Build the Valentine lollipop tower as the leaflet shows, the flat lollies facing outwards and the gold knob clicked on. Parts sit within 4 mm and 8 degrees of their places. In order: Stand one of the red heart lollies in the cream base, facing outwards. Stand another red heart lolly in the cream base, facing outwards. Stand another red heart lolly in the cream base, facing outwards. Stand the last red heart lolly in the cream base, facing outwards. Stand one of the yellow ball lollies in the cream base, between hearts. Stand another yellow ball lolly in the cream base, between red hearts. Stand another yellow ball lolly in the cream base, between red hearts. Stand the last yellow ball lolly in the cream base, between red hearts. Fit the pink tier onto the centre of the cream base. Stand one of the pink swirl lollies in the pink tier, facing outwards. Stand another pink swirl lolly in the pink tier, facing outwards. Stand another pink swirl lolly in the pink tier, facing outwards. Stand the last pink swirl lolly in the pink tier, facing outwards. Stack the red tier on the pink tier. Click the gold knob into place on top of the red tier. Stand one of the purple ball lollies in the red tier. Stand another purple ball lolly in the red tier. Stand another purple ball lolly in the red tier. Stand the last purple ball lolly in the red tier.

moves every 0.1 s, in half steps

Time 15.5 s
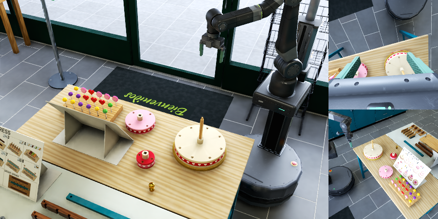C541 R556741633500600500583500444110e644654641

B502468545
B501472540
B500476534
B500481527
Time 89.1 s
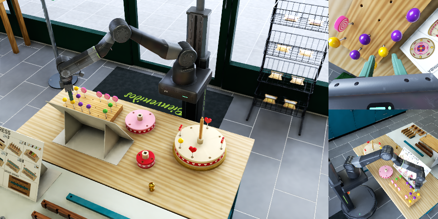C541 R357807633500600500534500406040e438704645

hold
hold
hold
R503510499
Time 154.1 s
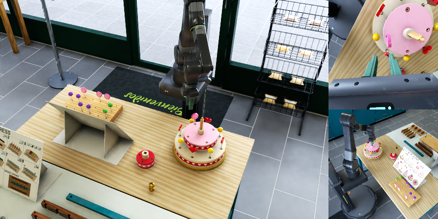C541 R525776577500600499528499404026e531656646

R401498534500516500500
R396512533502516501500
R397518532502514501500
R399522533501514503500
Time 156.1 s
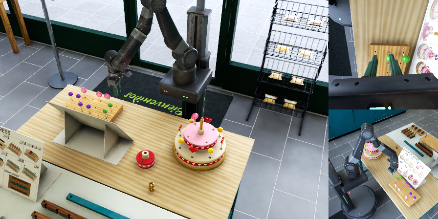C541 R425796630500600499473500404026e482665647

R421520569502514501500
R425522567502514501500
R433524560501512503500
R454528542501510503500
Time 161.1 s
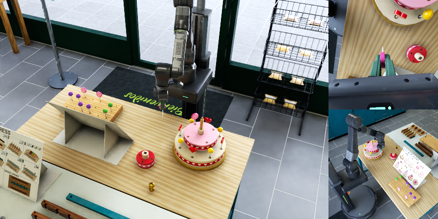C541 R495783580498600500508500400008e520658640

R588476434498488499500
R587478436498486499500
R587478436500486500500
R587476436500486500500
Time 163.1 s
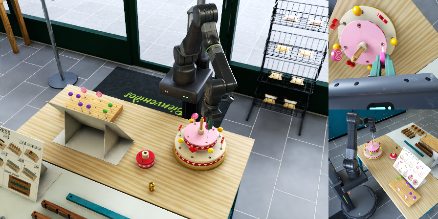C541 R549778539497600499535500407008e543670618

R497524505
R498528503
R498526503
R498524503
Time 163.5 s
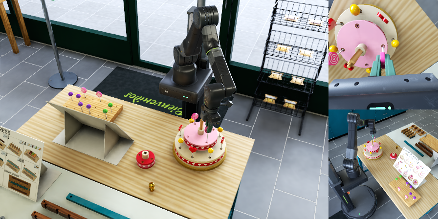C541 R548784540497600499535500407008e543672616

R498522503498500499500
R499522502
R500524504
R501524503
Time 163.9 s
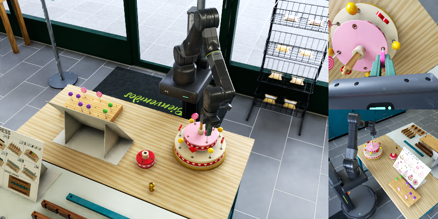C541 R548790540498600499535500407008e544674614

R499522502
R499512502
hold
hold
hold
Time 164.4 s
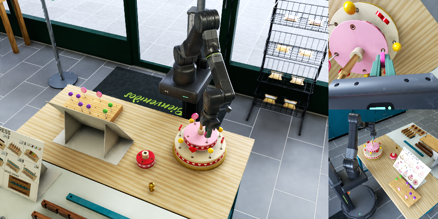C541 R548792540498600499536500407008e545675612

hold
R498498503500500500518
hold
hold
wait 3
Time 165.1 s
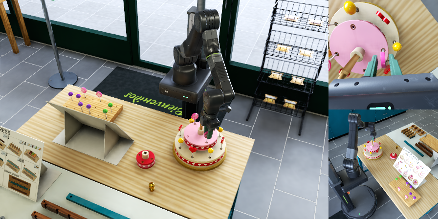C541 R548792540498600499536500407026e545675612

R499488502
R499472502
R498454503500502500500
R494438506500504500500
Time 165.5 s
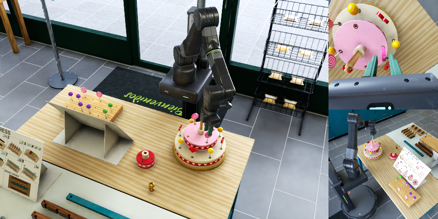C541 R548785540498600499535500406026e544673615

R474434517500506500500
R442442531500510500500
R416462543501512498500
R406486548501512498500
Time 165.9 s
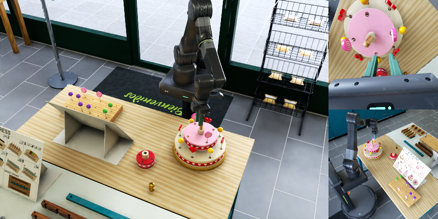C541 R537775545498600499529500404026e537666624

R402504551500512500500
R402512551500512500500
R402514551500512500500
R402514551500512500500
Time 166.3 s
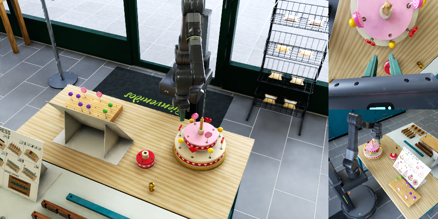C541 R513778557499600499519499402026e528663629

R401514553500510500500
R402514551499512502500
R402514551501512503500
R402516551502512501500
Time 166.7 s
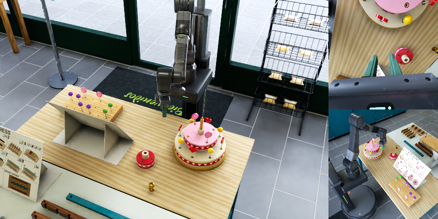C541 R492781568499600499510500401026e519661632

R402516551500512500500
R404514552500512500500
R404514555502512501500
R408516557502512501500
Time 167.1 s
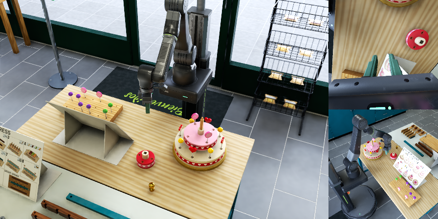C541 R471785579499600500501500400026e510661634

R410516560500512500500
R412514566499512502500
R414514570499512502500
R419514573502512501500
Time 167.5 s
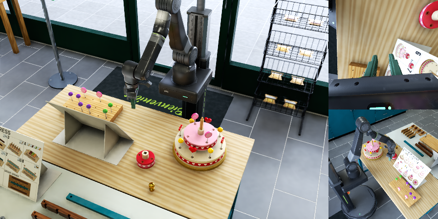C541 R452789594500600499492499400026e500662637

R421516574502512501500
R421516577500512500500
R423514578500512500500
R423514578502512501500
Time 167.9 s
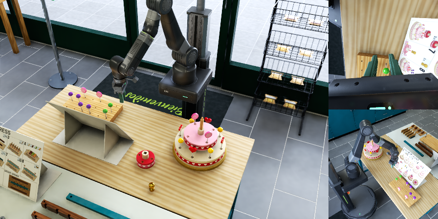C541 R437792608501600499484499401026e489664640

R423514578502512501500
R423514578502512501500
R424514576501512503500
R424516576501512503500
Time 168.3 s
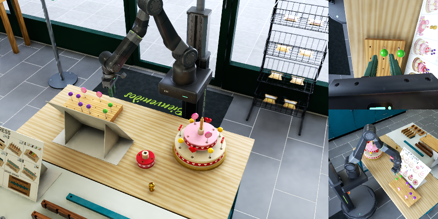C541 R418796627500600500474500404026e478667645

R423514578500512500500
R425514579500512500500
R427516575502512501500
R430518570502510501500
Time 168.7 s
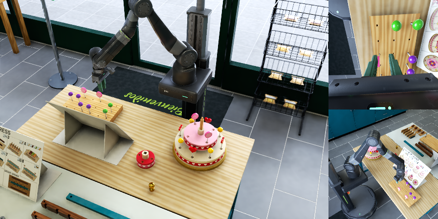C541 R401799643501600500465500406026e466673651

R444522558500508500500
R466526538500506500500
R484520519
R494508506
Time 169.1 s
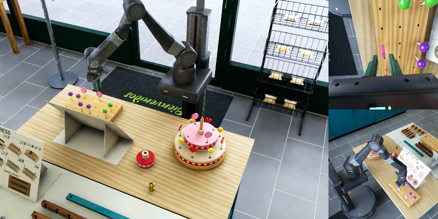C541 R394804650501600500462500407026e457678655

hold
hold
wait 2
R505498499
R507498500
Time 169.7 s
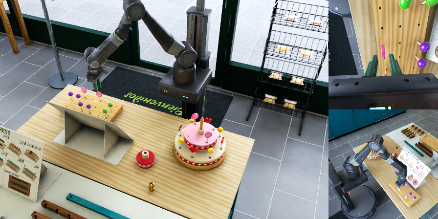C541 R394804650501600500462500407026e457678655

hold
hold
R503512499
R502528497501500503500
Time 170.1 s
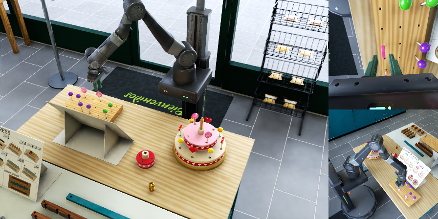C541 R394804650501600500462500407026e457678654

R502540497
R501542498
R503540499
R503530499
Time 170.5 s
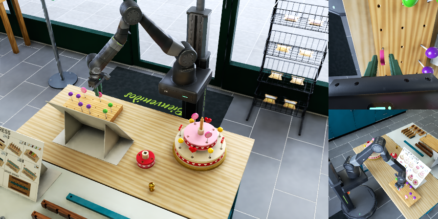C541 R394814650500600500462500407026e452683652

R503516499
hold
R503498502
R503498502500500500474
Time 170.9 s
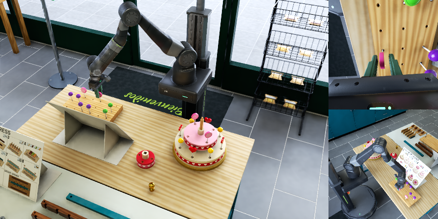C541 R394817650500600500462500407026e451684652

hold
hold
hold
hold
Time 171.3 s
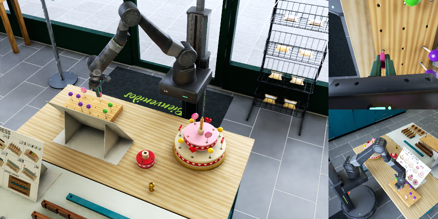C541 R394817650500600500462500407008e451684652

hold
R502496501
R502480501
R502464501
R505448499
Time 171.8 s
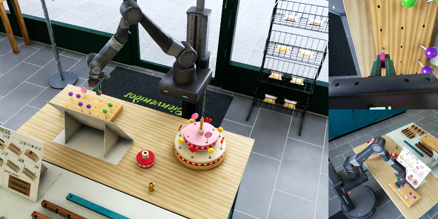C541 R394812650500600500462500407008e453682653

R513444494500496500500
R538456483500486500500
R562472470500474500500
R579480461500466500500
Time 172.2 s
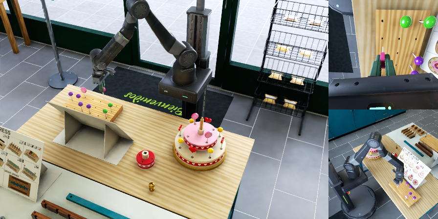C541 R402804646500600500472500404008e462675652

R585482460500462500500
R586482458498462499500
R586482458498462499500
R586482458499462502500
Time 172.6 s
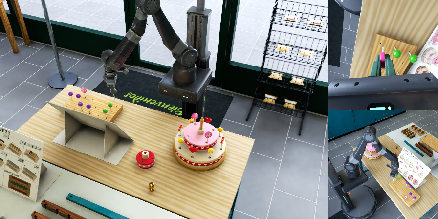C541 R422800636499600500504500400008e475668649

R586480458499462502500
R588480457498462499500
R586482458498462499500
R586482458500462500500
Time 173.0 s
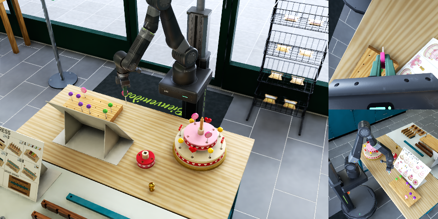C541 R440796626499600499532499405008e488662648

R586482458500464500500
R587482456498464499500
R583482454498462499500
R583482452498462499500
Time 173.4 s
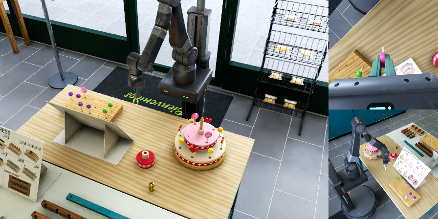C541 R456793618499600499555500416008e501658648

R580482448498462499500
R577482446498462499500
R574482442498462499500
R572482438500462500500
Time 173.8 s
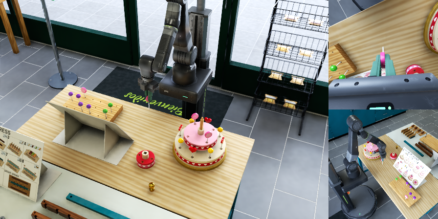C541 R475788604499600498579499438008e511656648

R570482434500462500500
R567482431498462499500
R565482430498464499500
R563482430499464497500
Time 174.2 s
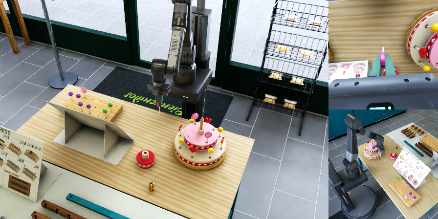C541 R489785589499600497593500463008e517656646

R563482430498462499500
R564482429498462499500
R565482430500462500500
R563482430500462500500
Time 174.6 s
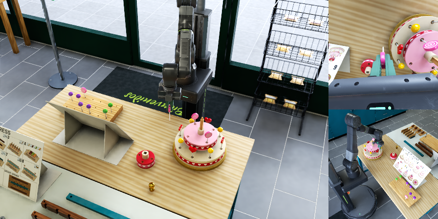C541 R503781574500600498600500491008e522658640

R564482431498462499500
R563482433498462499500
R563482433498462499500
R561484434498464499500
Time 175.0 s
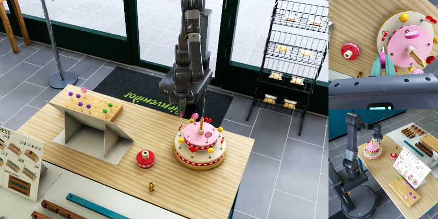C541 R517777559501600497598500520008e527661633

R557488441500468500500
R543498456500476500500
R526506472498484499500
R512506488
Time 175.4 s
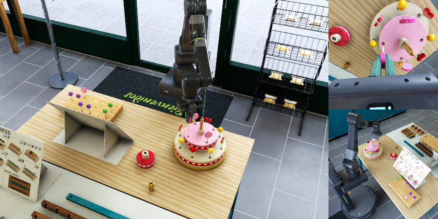C541 R525777550501600497594500534008e531664627

hold
hold
hold
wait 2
R498498503
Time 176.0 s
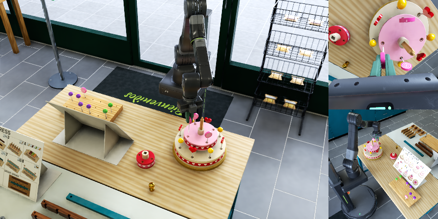C541 R526778550502600497594500535008e531664626

R495498504
R495498504
hold
hold
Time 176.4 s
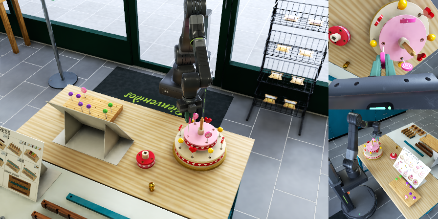C541 R525777550502600497594500535008e531664626

R500512504502498501500
R500526504
R500532504
R499526502
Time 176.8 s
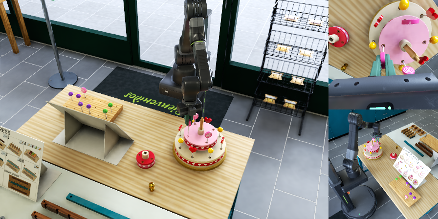C541 R525783550501600498593500536008e531666624

R498524503
R500524504
R501524503
R499524502
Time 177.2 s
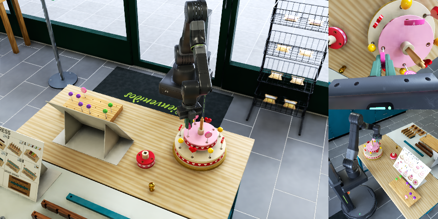C541 R525789550501600498593500536008e532668621

R499524502
R499522502
R501512503
hold
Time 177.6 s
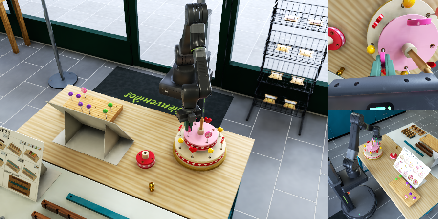C541 R525793550501600498593500536008e532669618

hold
hold
R498498503502500501518
hold
hold
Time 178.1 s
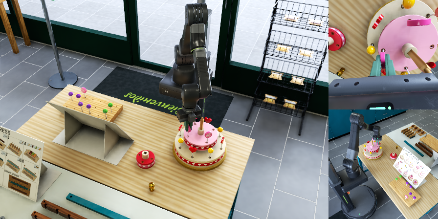C541 R525792550501600498593500536008e532669618

hold
hold
hold
R499490502
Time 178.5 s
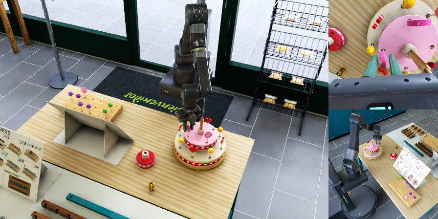C541 R525792550501600498593500536026e532669618

R499474502
R497454505498498499500
R489440510498496499500
R467448524500494500500
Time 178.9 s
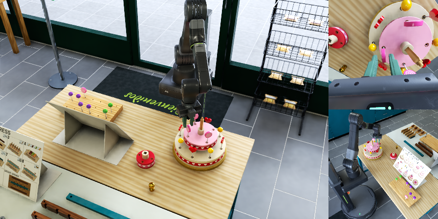C541 R524784551501600498593500537026e531666623

R437470544500490500500
R416492559500488500500
R412504566502486501500
R412508566501486503500
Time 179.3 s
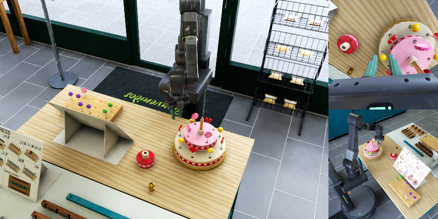C541 R510781560501600498590500544026e524662631

R411510563499488502500
R411512563500488500500
R411512563502486501500
R413510564501486503500
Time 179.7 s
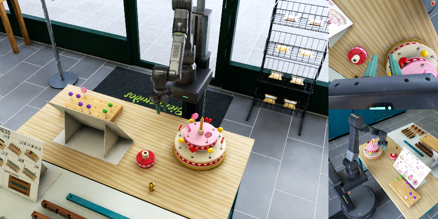C541 R489784576501600498584500554026e516660636

R413510564501488503500
R411512563501488503500
R411512563502486501500
R411512563502486501500
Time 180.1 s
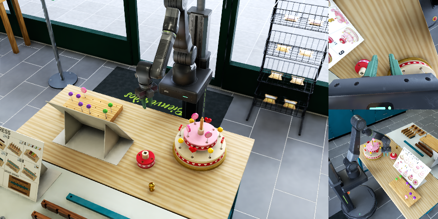C541 R470786589501600499579500562026e508659639

R411512563501488503500
R413512564501488503500
R413512564502488501500
R411512563502486501500
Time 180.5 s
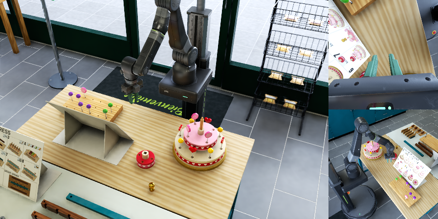C541 R450789603501600499572500569026e498661642

R412510561501486503500
R412510561501488503500
R411512563502488501500
R411512563502486501500
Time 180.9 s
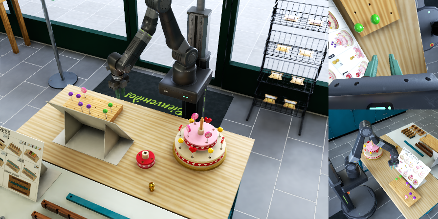C541 R431792617501600499565500576026e486664644

R412512561501486503500
R414512562501488503500
R414512562502488501500
R414510562500486500500
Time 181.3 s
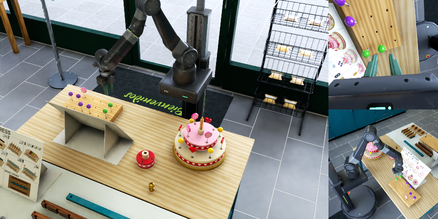C541 R414794628500600499558500581026e473669648

R414510562499486502500
R414510562501488503500
R414510562501488503500
R415510561502488501500
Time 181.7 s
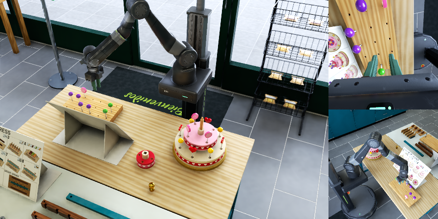C541 R392797644500600499549500587026e460676653

R415512561502488501500
R417514560501486503500
R420514559501488503500
R436518548502490501500
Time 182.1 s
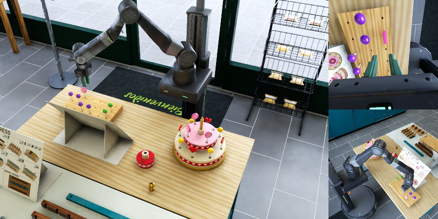C541 R374800657500600500540500592026e448685659

R461524530500494500500
R483520513
R495508504
hold
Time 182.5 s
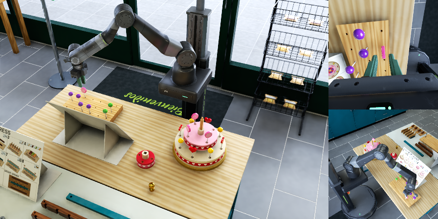C541 R368804661500600500538500593026e443691660

hold
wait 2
R505498499
R507498497
hold
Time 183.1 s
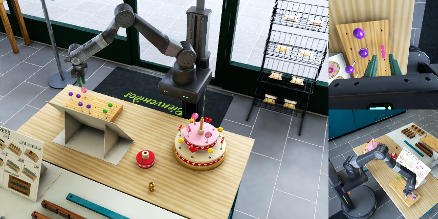C541 R368804661500600500538500593026e443690660

hold
hold
R502512501
R502528501502500501500
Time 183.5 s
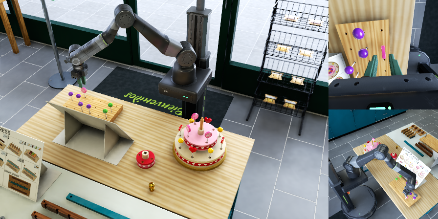C541 R368806661500600500538500593026e443691660

R501538498
R501542498
R502540501
R502530501
